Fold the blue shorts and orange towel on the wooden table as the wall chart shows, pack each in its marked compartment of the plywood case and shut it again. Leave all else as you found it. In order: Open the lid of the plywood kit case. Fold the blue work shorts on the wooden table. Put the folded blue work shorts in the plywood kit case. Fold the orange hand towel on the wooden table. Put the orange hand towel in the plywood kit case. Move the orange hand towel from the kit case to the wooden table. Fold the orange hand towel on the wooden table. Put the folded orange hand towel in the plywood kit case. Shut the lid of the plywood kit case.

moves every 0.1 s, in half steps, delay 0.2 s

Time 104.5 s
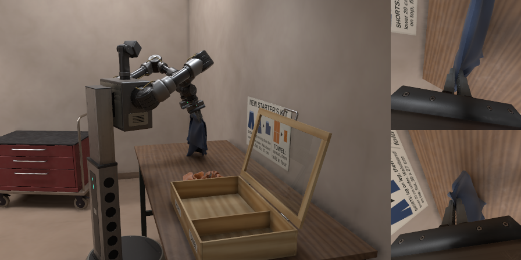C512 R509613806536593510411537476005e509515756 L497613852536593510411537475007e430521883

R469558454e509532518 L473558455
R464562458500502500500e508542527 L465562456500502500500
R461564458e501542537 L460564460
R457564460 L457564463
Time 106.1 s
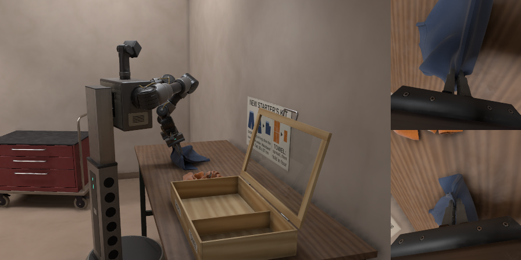C512 R476659781536593509410537478005e484547797 L463661826536593509410537478007e451558867

Le501520496
hold
hold
L499500502
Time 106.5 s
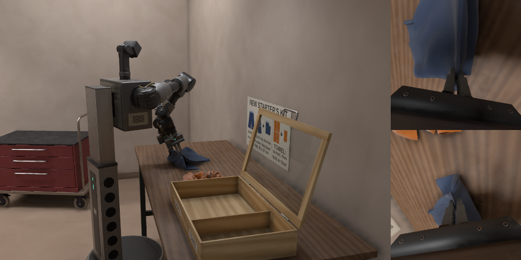C512 R477659781536593509410537478005e484547797 L459665824536593509410537478007e452564865

hold
hold
R498510499498502506500 L500504500499500504500
R495520497497502515500e570524456 L498510499498500511500
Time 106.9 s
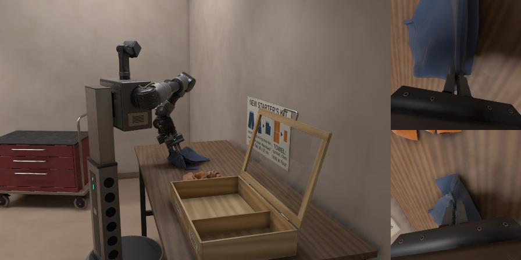C512 R476659781536593509410537478005e484547797 L459665824536593509410537478007e452564865

R492534494496500524500e607542426 L498516499496500519500
R491544492495500528500e620556403 L498518499495502525500
R491542492493500527500e600556408 L499516497494502523500
R493530493495500521540e573546426 L497512498495500518540
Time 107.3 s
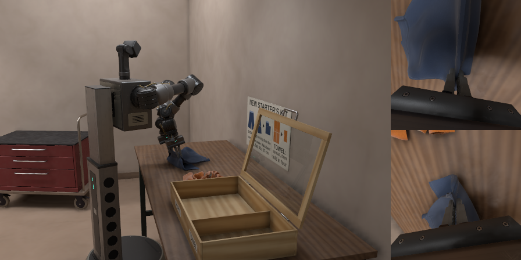C512 R475664780526596506406526477005e496551790 L459667824528596507407528478007e451564868

R495514497498500511540 L497506498496500509540
R496504499499500504540 L496502499498500503540
R497500501502500501540 L497500501500500500540
L500498500500500500529
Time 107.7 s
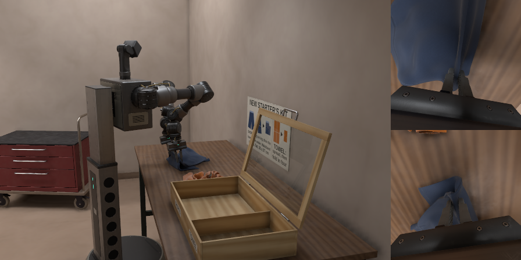C512 R474669779514599503404514477029e511560775 L459669824517598504404518477026e449565872

hold
hold
hold
R499496502 L499498502
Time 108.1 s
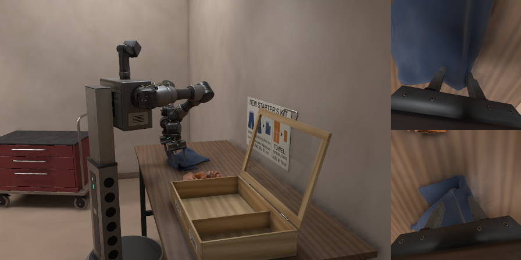C512 R474669779513599504404514477055e511560775 L459669824517598504404517477053e449565872

R498488499e501494498 L496482502
R499478497e506492495 L496462502
R499466497e507482490 L497440505
R499454497e503468492 L496426509500498500500
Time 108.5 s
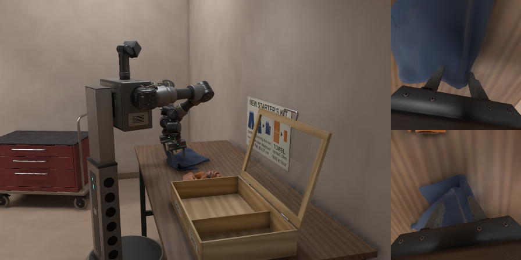C512 R474668779513599504404514477055e511559775 L458667824517598503404518477055e449564872

R501452498e504456491 L497430518498490499500
R506450502e504448488 L500438529496480499500
R509452504499498502500 L503452538494472498500
R513456502499494502500 L505462542491468499500
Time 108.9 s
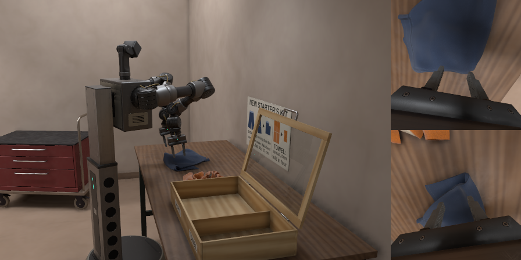C512 R474659778513599504404514477055e513553773 L458653827518598504405518473055e447552874

R517454504502490504500 L508464545489468498500
R518458505503486507500 L507466546491468499500
R523458509503484507500 L507466546492468497500
R528460509503482507500 L507466546491466499497
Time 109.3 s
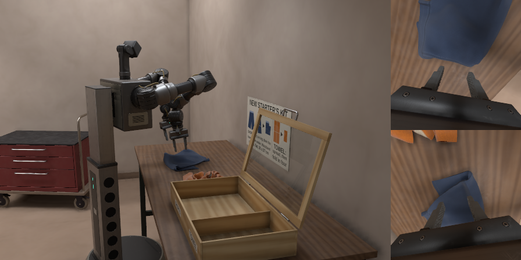C512 R477649780511599505405512471055e516541764 L459644837519598501415517450055e437543886

R528460509503482507500 L507466546489466498500e449472542
R530462509503482507497 L506466548489468498500
R530460509503484507500 L505466549492468497500
R530462509503484507500 L507466546492468497500
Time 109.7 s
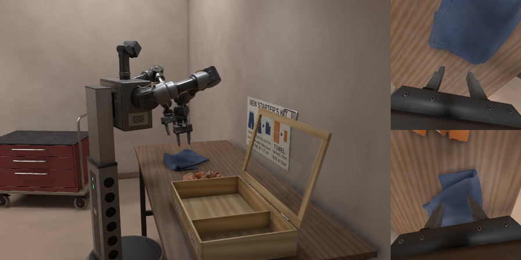C512 R483640781505600508409508460052e521535750 L460638846520598499429514430052e426538895

R529462510503484507500 L507466546491466499500
R529462510504482505500 L507466546491466499500
R529462510504482505500 L506468548492468497500
R528460509503484507500 L506468548491468496497
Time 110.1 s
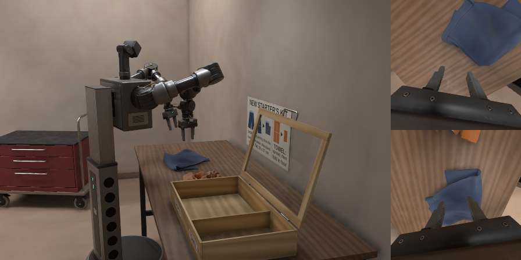C512 R488634783500600510413505451052e523531741 L461632854521598498445511417052e419535900

R530460509503484507500e500480454 L506466548489468498497
R530460509503484507500e497478459 L507464546491468499500
R529462508503482507500e496480463 L507466546491468499500
R529462508503484507500e497484469 L508468545492468497500
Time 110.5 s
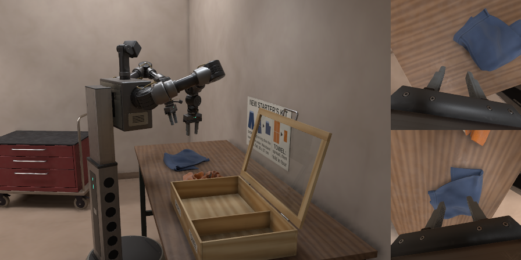C512 R494626785495599512419503441052e524527731 L462625864524597497466505406049e408533906

R524468507503486507500e498488474 L506474541494472498500
R517476507502490504500 L504480529496480499500
R509490504 L501488516498490499500
R504496501 L501496506498496499500
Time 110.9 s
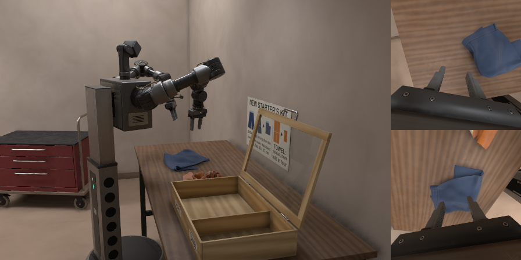C512 R499619787489599513426500433052e523524724 L464619872526597497485501401049e401531909

L500500500
hold
hold
R503502495501494498500 L510508485501498498500
R510504490499486497500 L525518471501494498500
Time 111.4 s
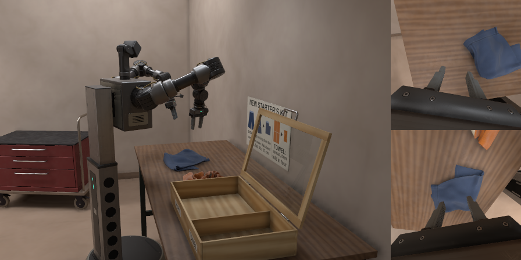C512 R500618787488598513427500432052e523523723 L464618874526596497488500401049e399530909

R519508484499476494500 L542530454501490496500e567510471
R525512478498470492500 L555536441501486496500e578510464
R528512478500468490500 L558540433500486493500
R526510477498468492500 L559540432500484493500
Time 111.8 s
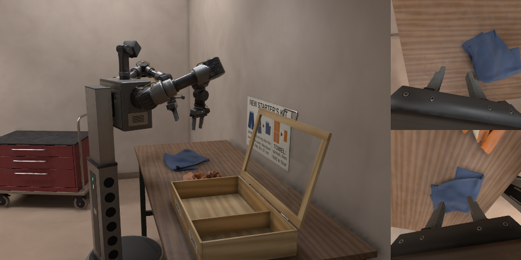C512 R502618785489599511433501426052e523523723 L468621869528596498492501400049e406532906

R525508478498468492500 L555542434500484493500
R525508478500468490500 L557542435502486494500
R528510478500468490500 L558542433500486493500e579530435
R526512477498466492500 L559540432500486493500
